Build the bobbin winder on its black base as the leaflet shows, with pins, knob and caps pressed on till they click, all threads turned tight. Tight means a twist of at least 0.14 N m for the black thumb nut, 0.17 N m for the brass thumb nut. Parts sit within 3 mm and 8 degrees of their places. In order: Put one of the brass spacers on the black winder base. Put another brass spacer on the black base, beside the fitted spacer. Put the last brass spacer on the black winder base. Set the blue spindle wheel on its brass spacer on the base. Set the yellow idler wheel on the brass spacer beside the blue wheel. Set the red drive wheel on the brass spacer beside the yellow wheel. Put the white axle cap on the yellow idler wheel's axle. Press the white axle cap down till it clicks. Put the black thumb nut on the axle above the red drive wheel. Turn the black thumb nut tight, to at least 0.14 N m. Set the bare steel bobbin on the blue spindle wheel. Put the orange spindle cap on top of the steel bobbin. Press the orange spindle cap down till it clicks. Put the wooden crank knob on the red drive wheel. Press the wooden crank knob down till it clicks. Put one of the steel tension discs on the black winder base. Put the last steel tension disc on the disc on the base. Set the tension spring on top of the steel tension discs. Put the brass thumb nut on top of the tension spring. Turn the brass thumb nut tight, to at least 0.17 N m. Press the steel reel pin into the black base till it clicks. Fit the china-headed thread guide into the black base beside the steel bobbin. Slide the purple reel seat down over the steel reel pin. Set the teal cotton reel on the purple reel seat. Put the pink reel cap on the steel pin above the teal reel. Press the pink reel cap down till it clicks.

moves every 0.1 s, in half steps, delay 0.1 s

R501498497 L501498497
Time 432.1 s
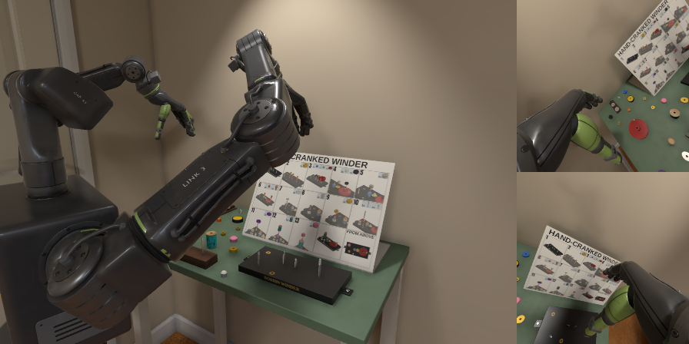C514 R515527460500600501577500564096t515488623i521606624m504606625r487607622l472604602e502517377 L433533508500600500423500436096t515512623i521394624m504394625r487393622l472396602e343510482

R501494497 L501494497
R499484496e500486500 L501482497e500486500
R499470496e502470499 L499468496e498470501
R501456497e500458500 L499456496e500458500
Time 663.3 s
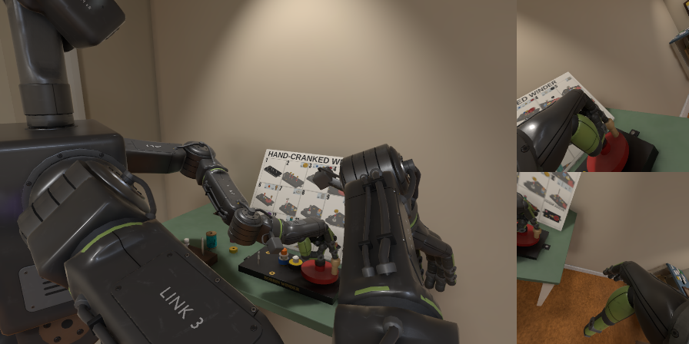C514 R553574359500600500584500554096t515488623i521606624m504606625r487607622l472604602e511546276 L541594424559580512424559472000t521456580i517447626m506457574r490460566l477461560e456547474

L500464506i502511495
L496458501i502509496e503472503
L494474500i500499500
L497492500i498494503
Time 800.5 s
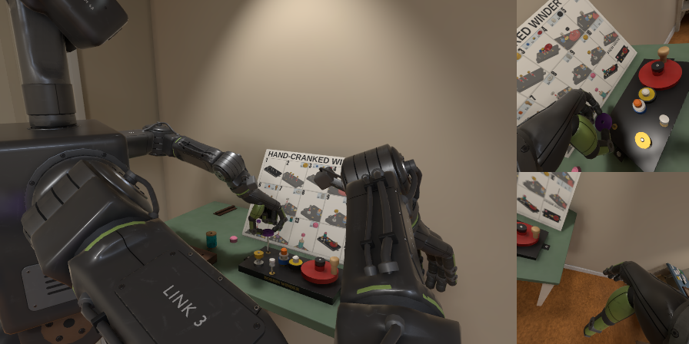C514 R553574359500600500584500554096t515488623i521606624m504606625r487607622l472604602e510546276 L505597460501600493410497456017t517476607i517432608m506455564r490457557l478458552e421537499

hold
hold
hold
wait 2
L501490507
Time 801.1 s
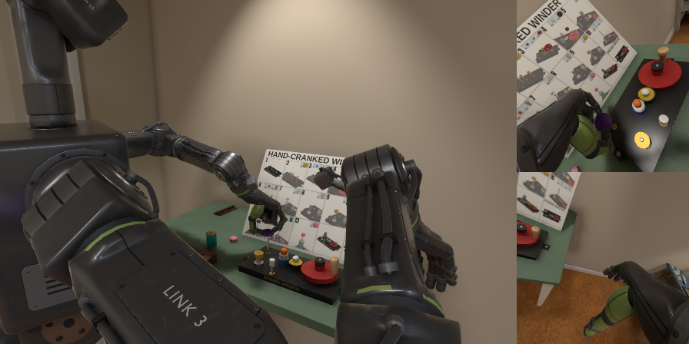C514 R553574359500600500584500554096t515488623i521606624m504606625r487607622l472604602e510546276 L505597460501600493410497456017t517476607i517432608m506455564r490457557l478458552e421537499

L505484514
L507482520
L506484522
L502488514
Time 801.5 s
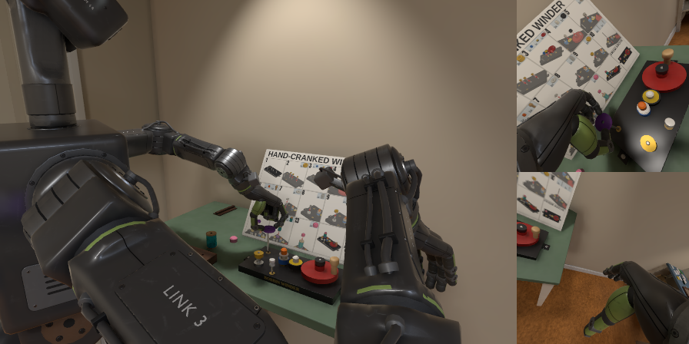C514 R553574359500600500584500554096t515488623i521606624m504606625r487607622l472604602e510546276 L506595462500600492410497455017t517476607i517432608m506455564r490457557l478458552e421536499

hold
hold
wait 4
L499500499
L496502496499500499500
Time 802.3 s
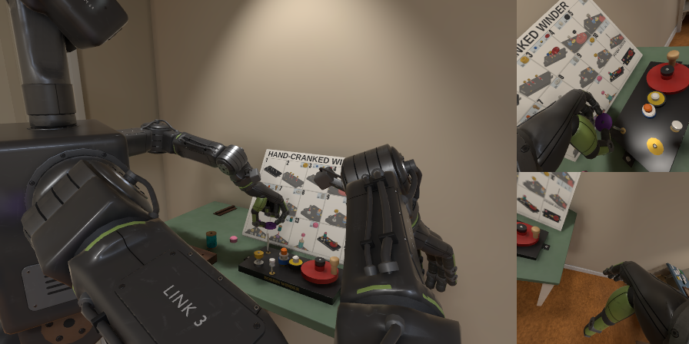C514 R553574359500600500584500554096t515488623i521606624m504606625r487607622l472604602e510546276 L507594464501600493410497456017t517476607i517432608m506455564r490457557l478458552e420535499

L493504493496500498500
L493504493495500497500
L493502493495500497500
L495502491
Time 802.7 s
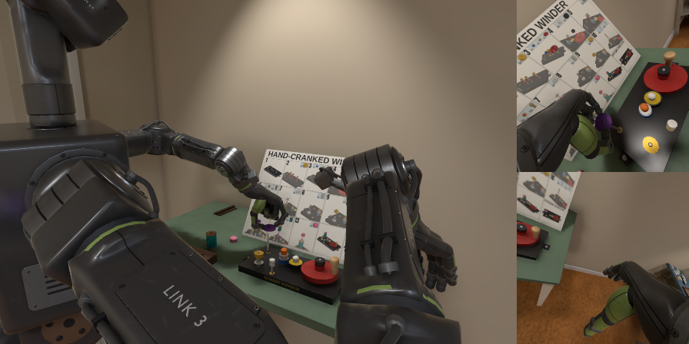C514 R553574359500600500584500554096t515488623i521606624m504606625r487607622l472604602e510546276 L506595462502599490410497456017t517476607i517432608m506455564r490457557l478458552e419536499

L495504491496500498500
L495504491496500498500
L496504496497500497500
L497506497
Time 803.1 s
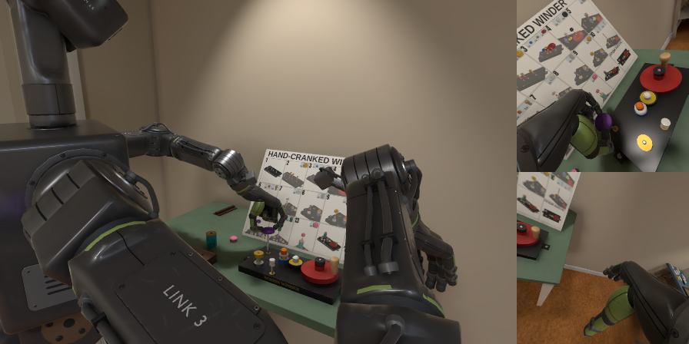C514 R553574359500600500584500554096t515488623i521606624m504606625r487607622l472604602e510546276 L506596460503599487410497456017t517476607i517432608m506455564r490457557l478458552e419537499

L496506498499500499500
L496506498
hold
hold
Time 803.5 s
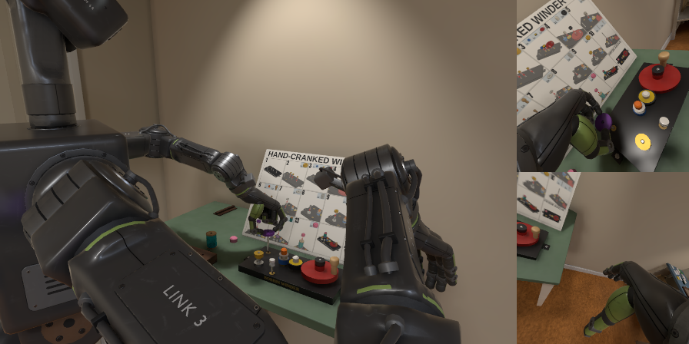C514 R553574359500600500584500554096t515488623i521606624m504606625r487607622l472604602e510546276 L506598460504599486410497456017t517476607i517432608m506455564r490457557l478458552e418539499

L499498501
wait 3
L497500500
L497506500
L497508500
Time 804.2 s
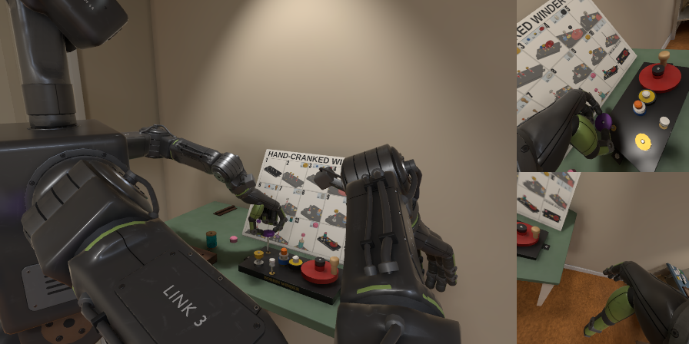C514 R553574359500600500584500554096t515488623i521606624m504606625r487607622l472604602e510546276 L506598460504599486410498456017t517476607i517432608m506455564r490457557l478458552e418539499

L497510500
L497510500
L497510500
L499508501
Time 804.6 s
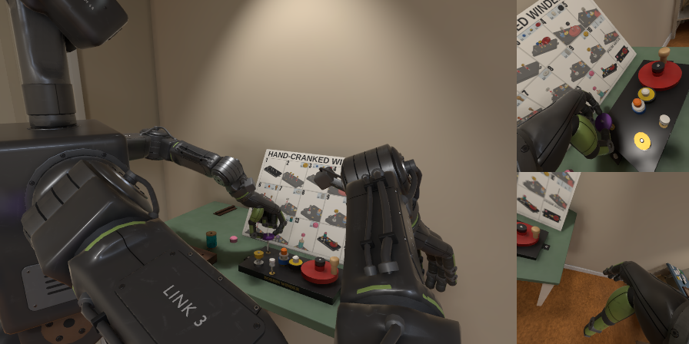C514 R553574359500600500584500554096t515488623i521606624m504606625r487607622l472604602e510546276 L506600460504599486410498456017t517476607i517432608m506455564r490457557l478458552e418540499

L499508501
L497508500
L497510500
L497510500
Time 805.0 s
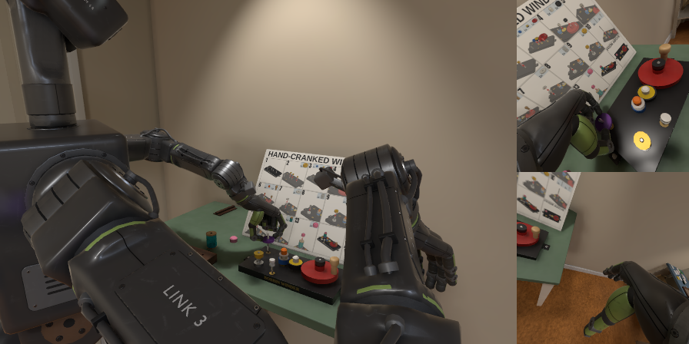C514 R553574359500600500584500554096t515488623i521606624m504606625r487607622l472604602e510546276 L506603460504599486410498456017t517476607i517432608m506455564r490457557l478458552e418541499

L497510500
L497508500
L497508500
L499508501e504498499
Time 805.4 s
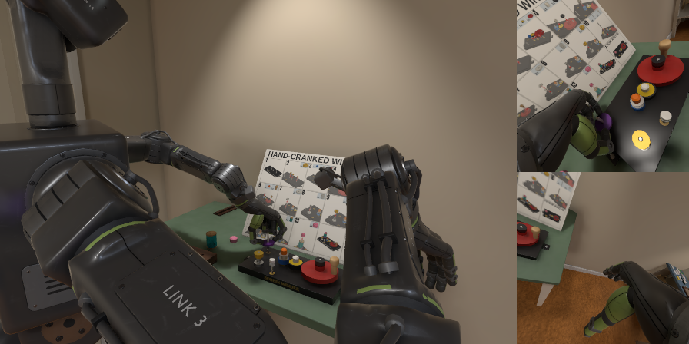C514 R553574359500600500584500554096t515488623i521606624m504606625r487607622l472604602e510546276 L506605460504599486410498456017t517476607i517432608m506455564r490457557l478458552e418543499

L499510501
L499508501
L497510500
L497508500
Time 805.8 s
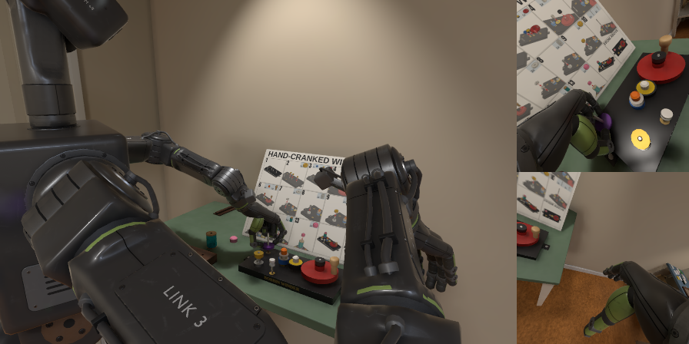C514 R553574359500600500584500554096t515488623i521606624m504606625r487607622l472604602e510546276 L506608460504599486410498456017t517476607i517432608m506455564r490457557l478458552e419543499

L497508500
L497510500
L497510500
L497508500
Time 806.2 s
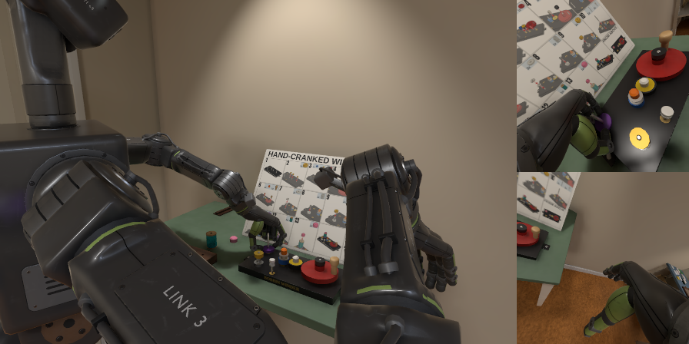C514 R553574359500600500584500554096t515488623i521606624m504606625r487607622l472604602e510546276 L506610460504599486410498456017t517476607i517432608m506455564r490457557l478458552e419544499

L499508501
L499510501
L497510500
L497498500
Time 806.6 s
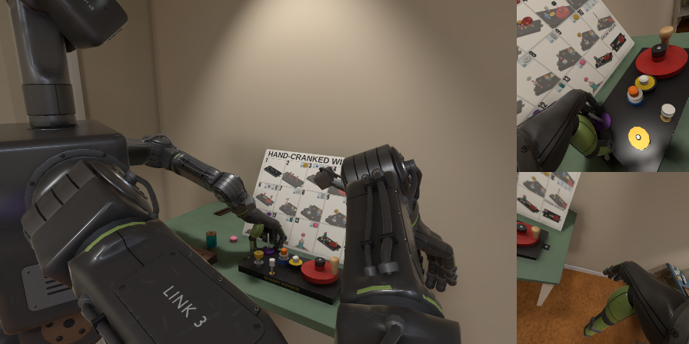C514 R553574359500600500584500554096t515488623i521606624m504606625r487607622l472604602e510546276 L506612460504599486410498456017t517476607i517432608m506455564r490457557l478458552e419546498

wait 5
Li501504499
Lt500499500i500502500
Lt500501500i500499500
Lt500503500i500497500
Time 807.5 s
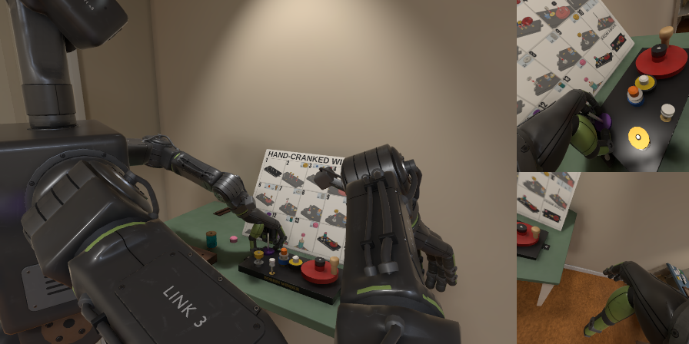C514 R553574359500600500584500554096t515488623i521606624m504606625r487607622l472604602e510546276 L506612460504599486410498456017t517476607i517432608m506455564r490457557l478458552e419546498

Lt499506501i499495500
Lt499506500i499493500m500501504r500502503l501502502
Lt499503500m500501507r500502504l500501503
Lt500501499m500501507r500501503l501503504
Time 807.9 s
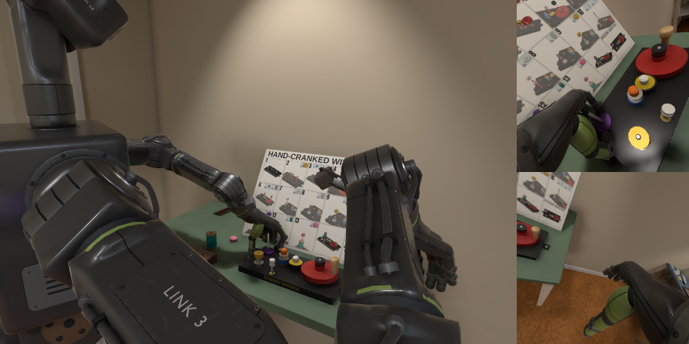C514 R553574359500600500584500554096t515488623i521606624m504606625r487607622l472604602e510546276 L506612460504599486410498456026t516482607i516426608m506456566r490458559l479459553e419546498

L497494500m500500506r500502503l500501505
L497472500r500502503
L499448501r500501503
L499440501m500500501l500500502
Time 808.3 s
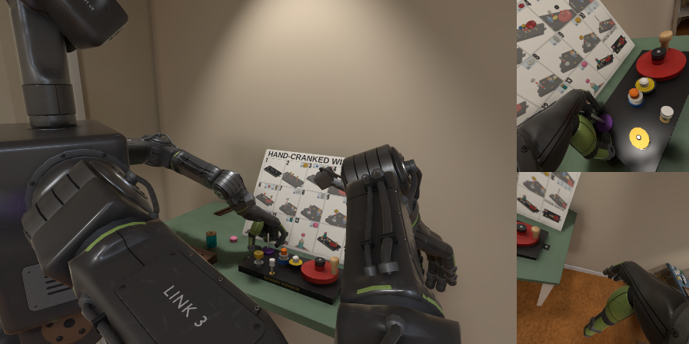C514 R553574359500600500584500554096t515488623i521606624m504606625r487607622l472604602e510546276 L506608460504599486410498456027t516482606i516424608m506457573r490461563l478461558e419545499

L499446501499500501500r500500502
L497466500r500500502
L499486499500500500500
Lr500499501
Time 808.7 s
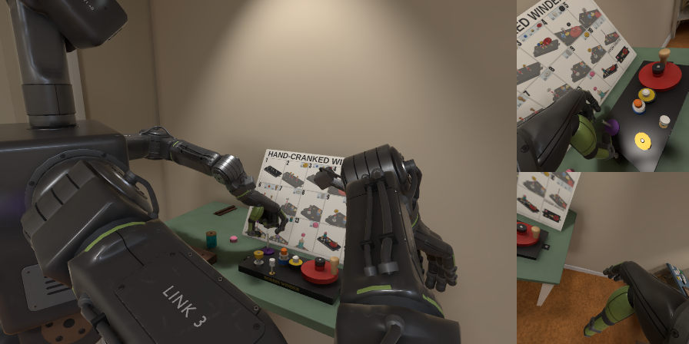C514 R553574359500600500584500554096t515488623i521606624m504606625r487607622l472604602e510546276 L505599460503599486410497456027t516482606i516424608m506457574r490461565l478461560e418540499

hold
hold
Lt501501503i500498504m500500503
Lt503508512i501489513m499497520
Lt502518516i502478516m498475542
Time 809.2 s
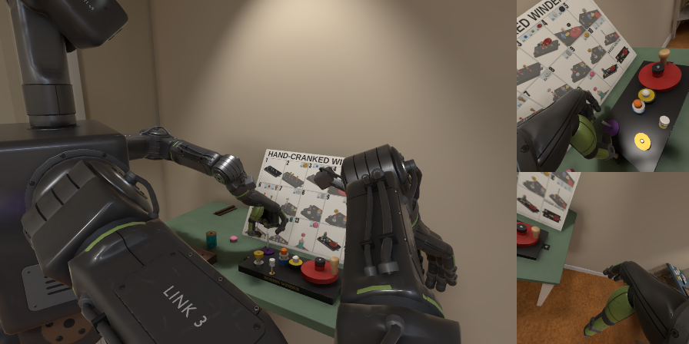C514 R553574359500600500584500554096t515488623i521606624m504606625r487607622l472604602e510546276 L506599460504599486410497456028t517483608i516422610m506457576r490460566l478461560e418540499

Lt497526513i507478512m499451546
Lt498521506i506484504m501442530
Li505493500m502462509
Lt499505499i502497499m501480500
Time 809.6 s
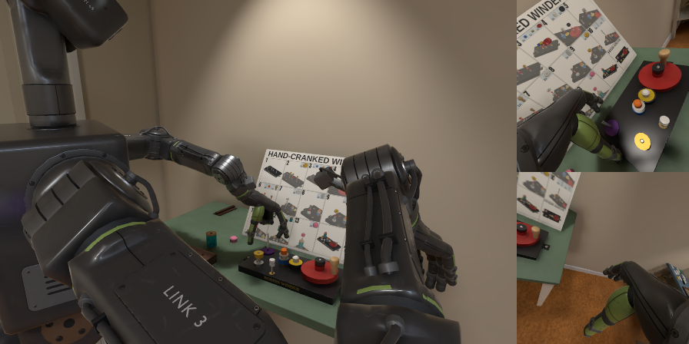C514 R553574359500600500584500554096t515488623i521606624m504606625r487607622l472604602e510546276 L506599460504599486410497456094t516509624i522396625m505405626r490460566l478461560e418540499

hold
Lm500496500
L494498502t499496501i501503500m500505500
L475498511503506500500t500489501i501510500m500512500
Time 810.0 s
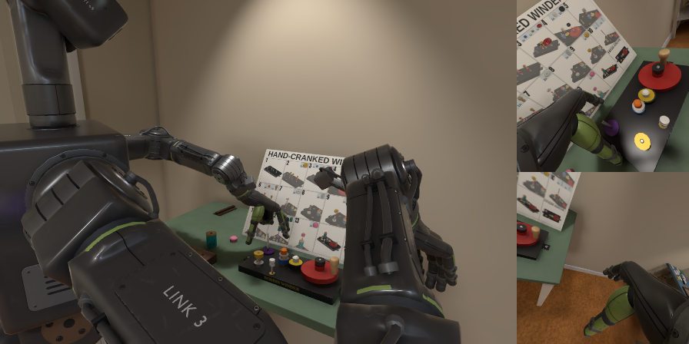C514 R553574359500600500584500554096t515488623i521606624m504606625r487607622l472604602e510546276 L506599460504599486410497456096t515512623i523398626m506394625r490460566l478461560e418540499

L451496520504514499500m500512500e445488514
L433494527506516500500t500487500m500512500e428482516
L430494530506518500500t500488500i500507499m500512500
L430494530506520500500t500487500i500510500m500512500
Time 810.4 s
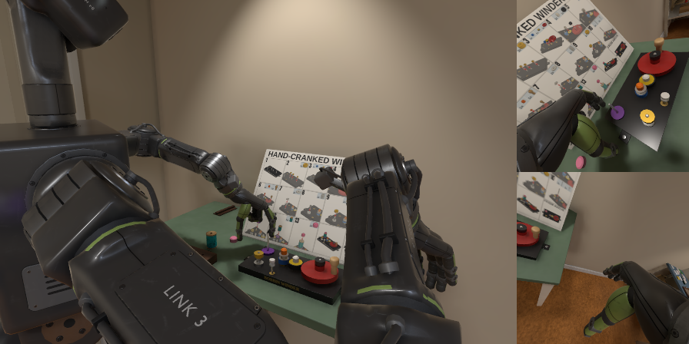C514 R553574359500600500584500554096t515488623i521606624m504606625r487607622l472604602e510546276 L495599465502599489407498464075t515498624i524408626m506409625r490460566l478461560e408538502

L430494527507520499500t500487500i500511500m500512500
L430494527507518499500t500490500i500511500m500505500
L432494529507518502500t500497500i500505500m500505500
L432496529507518502500t500498500i500504500m500504500
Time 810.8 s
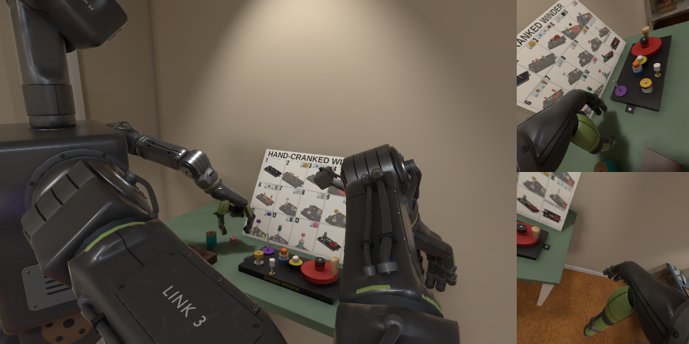C514 R553574359500600500584500554096t515488623i521606624m504606625r487607622l472604602e510546276 L480598471502600494402500478047t515484624i524422626m506421625r490460566l478461560e390536502

L430496527506518500500m500502500
L436496525506516500500t500494499i499504499m500503499r500500498l501499498
L445494522506514500500t500499500i500502500m500501500r499500500l501500500
L467496514503510500500i499500500
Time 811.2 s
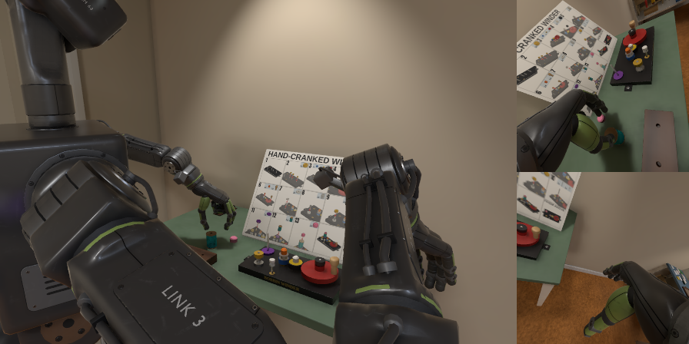C514 R553574359500600500584500554096t515488623i521606624m504606625r487607622l472604602e511546276 L466597477501600499400501490041t515481624i524425625m506425625r490460565l479461559e372535499

Li500499500r500500501
Li500499500
hold
hold
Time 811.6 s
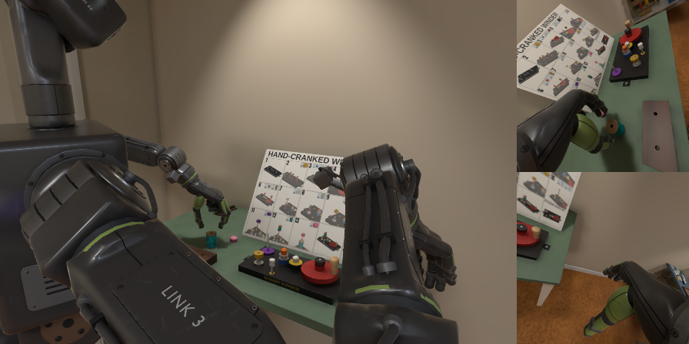C514 R553574359500600500584500554096t515488623i521606624m504606625r487607622l472604602e510546276 L464597478501600499400501493042t515482624i523425625m506425625r490460566l479461560e367534497

hold
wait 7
L497518500
L497534500
L496540498
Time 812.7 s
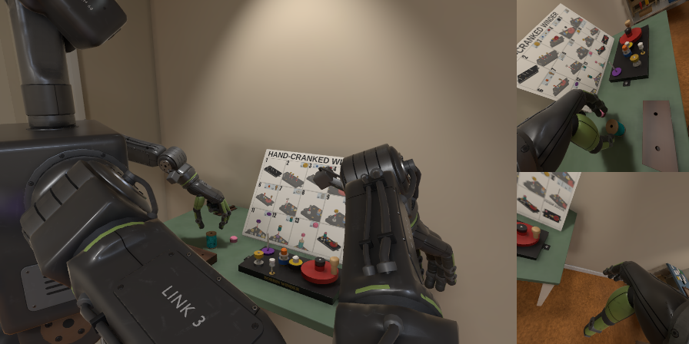C514 R553574359500600500584500554096t515488623i521606624m504606625r487607622l472604602e511546276 L464599478501600499400500493043t515482624i524425625m506425625r490460566l479461560e367535497

L496536498
L497522500
hold
hold
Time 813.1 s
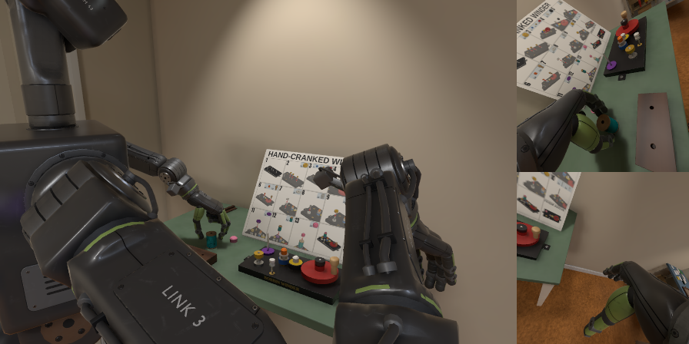C514 R553574359500600500584500554096t515488623i521606624m504606625r487607622l472604602e511546276 L463606478500600499400500493043t515482624i524425625m506425625r490460566l479461560e368536498

Lt500495500i500505500m500505500
hold
Lt500495500i500505500m500505500
Lt500496500i500505500m500505500
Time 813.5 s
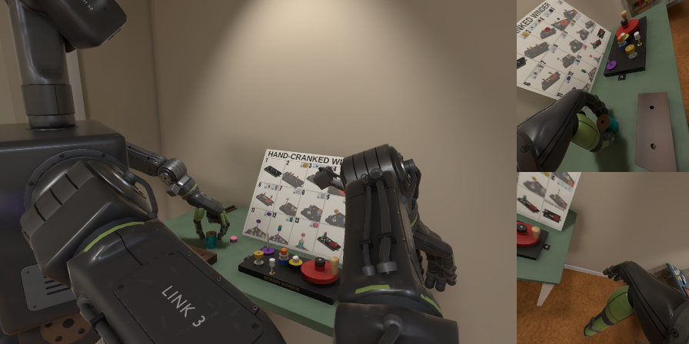C514 R553574359500600500584500554096t515488623i521606624m504606625r487607622l472604602e511546276 L463606478500600499400500493034t515478624i524429625m506429625r490460566l479461560e368536498

Lt500496500i500505500m500505500
Lt500496500i500505500m501505500
Lt500496500i500505500m501505500
Lt500498499i500501499m500501499
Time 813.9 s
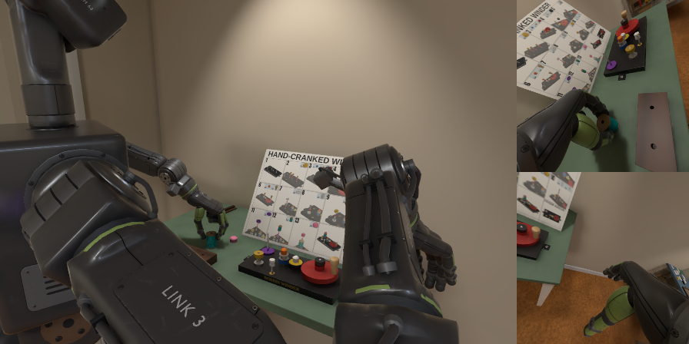C514 R553574359500600500584500554096t515488623i521606624m504606625r487607622l472604602e511546276 L463606478501600499400500493027t515475625i524434626m506434626r490460566l479461560e368536498

Lt500492498i500503499m500503498r500500499l500500499
Lt501486496i499505498m499505497r500500497l500500497
Lt501485497i499506499m500506498
Lt501486497i499507498m500507498r500500497
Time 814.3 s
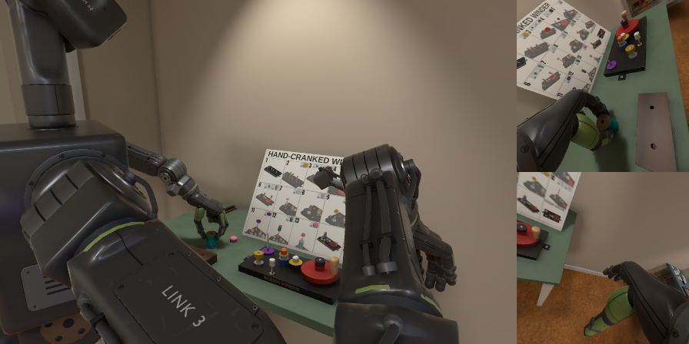C514 R553574359500600500584500554096t515488623i521606624m504606625r487607622l472604602e511546276 L463606478500600499400500493025t515474624i524434625m506434625r490460564l479461558e368536498

Lr500500497l501499497
hold
Lr500500497
Lr500500497l500500498
L503488497
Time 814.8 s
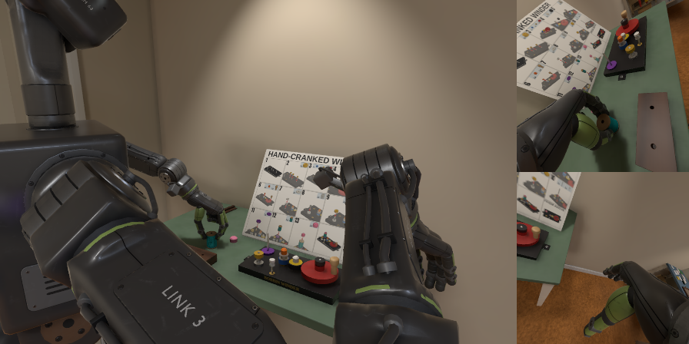C514 R553574359500600500584500554096t515488623i521606624m504606625r487607622l472604602e511546276 L463606478500600499400500493024t515474624i524434625m507435625r491460560l479460554e368536498

L512474495501496501500r500499498l500500498
L539466487501490501500
L565464477500484500500e575494524
L581462471500480500500t502486497r499499499l500499499e599492524
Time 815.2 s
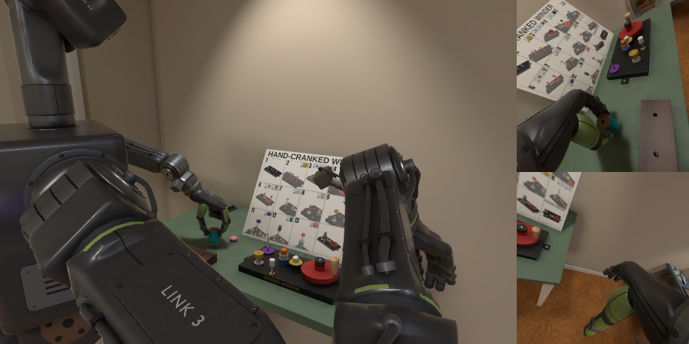C514 R553574359500600500584500554096t515488623i521606624m504606625r487607622l472604602e511546276 L467602477500600500401500490024t515474624i524435625m507435625r491459558l479460552e372536499

L585460470501478501500e612492518
L587458468501476501500e618490510
L588456470501476499500t501486496r500499499l500499499e616486501
L587458468501476499500e615484491
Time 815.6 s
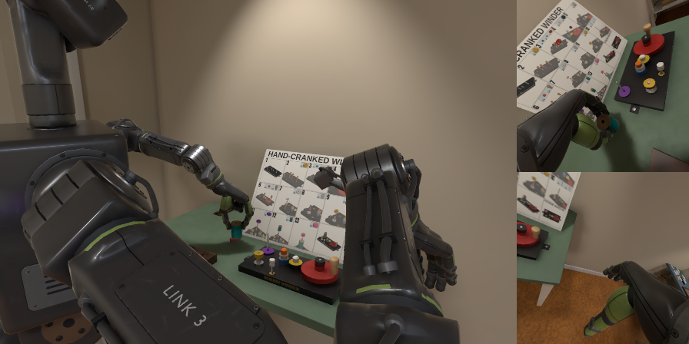C514 R553574359500600500584500554096t515488623i521606624m504606625r487607622l472604602e511546276 L485594471499600500403499474024t516474624i524434625m507435625r490459557l478459551e396534503

L583460469500478500500
L570464473500482500500
L551474482500486500500
L526484490
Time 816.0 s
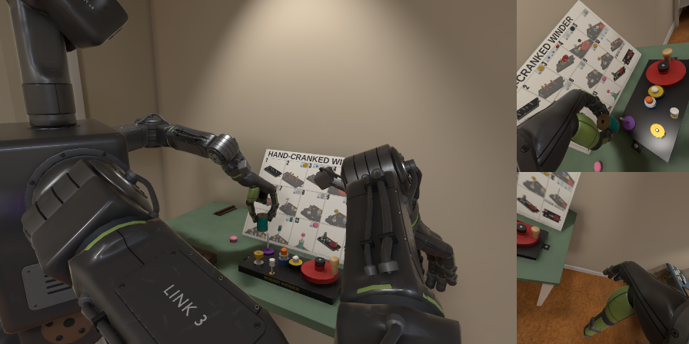C514 R553574359500600500584500554096t515488623i521606624m504606625r487607622l472604602e510546276 L503585464499600500409499459024t516473624i524434625m507435625r490458556l478458551e418531500

hold
L496498501500500497500
hold
hold
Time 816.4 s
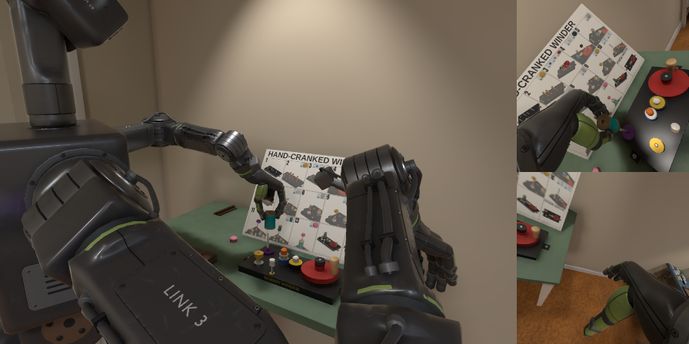C514 R553574359500600500584500554096t515488623i521606624m504606625r487607622l472604602e510546276 L507584463500600500410500456024t516473624i524434625m507435625r490458556l478458551e422530498

L499498501
hold
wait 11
L497500500
L495502497
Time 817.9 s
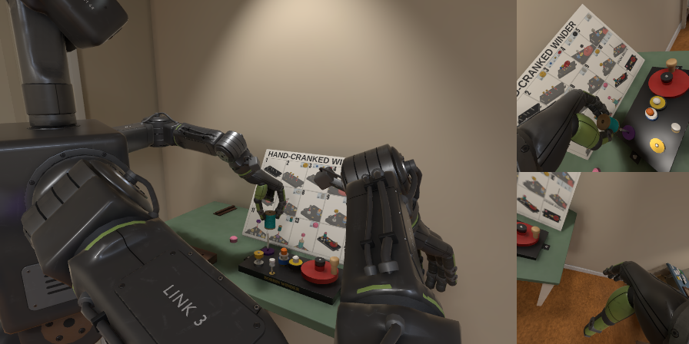C514 R553574359500600500584500554096t515488623i521606624m504606625r487607622l472604602e510546276 L507584463500600500410500456024t516473624i524434625m507435625r490458556l478458551e422530498

L492504494
L493504493
L493504493
L493504493
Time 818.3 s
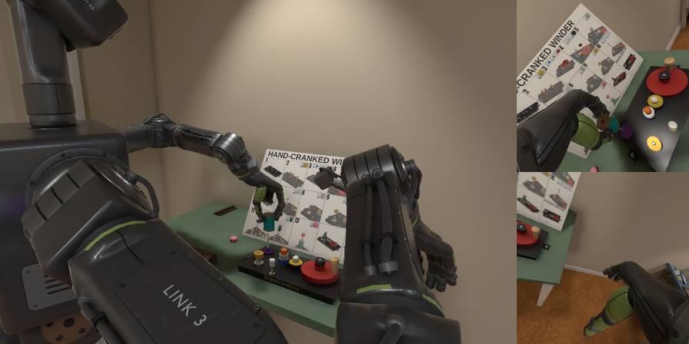C514 R553574359500600500584500554096t515488623i521606624m504606625r487607622l472604602e510546276 L506585462500600500410500456024t516473624i524434625m507435625r490458556l478458551e422531498

L493506493
L496508496
L497506497
L497506500
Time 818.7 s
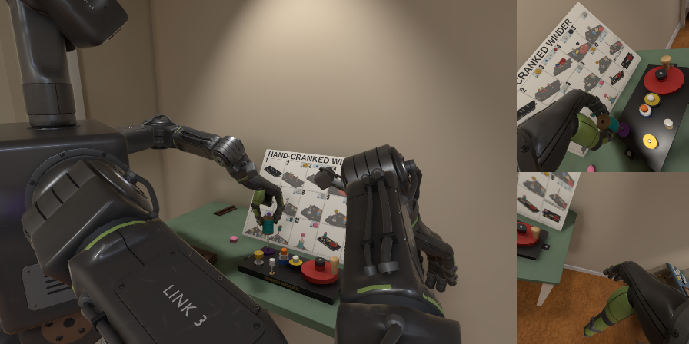C514 R553574359500600500584500554096t515488623i521606624m504606625r487607622l472604602e510546276 L505587460500600500410500456024t516473624i524434625m507435625r490458556l478458551e423532498

L497506500
L497506500
L497508500
L499508501
